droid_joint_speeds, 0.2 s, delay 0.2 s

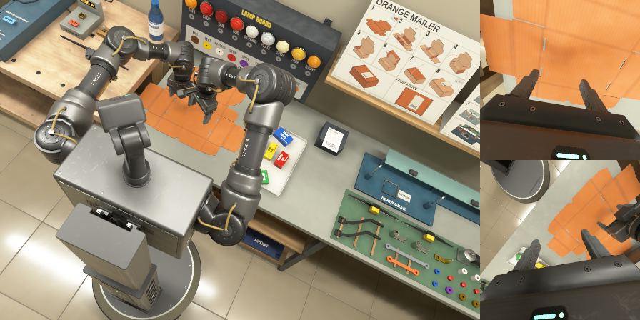R joints 133 -4 -128 104 -36 31 -126, 466 4 289, 0 7 -100, 56 82 6, 80. L joints 94 11 -117 70 -67 13 -31, 611 149 101, 0 0 -100, -3 -100 0, 80. Torso joints 767. Base. Camera -244 -242 1369, 48 3 -88, 38 -91 18

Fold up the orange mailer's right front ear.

[-0.44, 0.19, 0.02, 0.05, -0.14, -0.47, 1.51, 0.27, -0.06, -0.04, -0.03, -0.09, 0.03, 0.00, -0.04, 0.27, 0.002, 0.000, 0.000, 0.00]
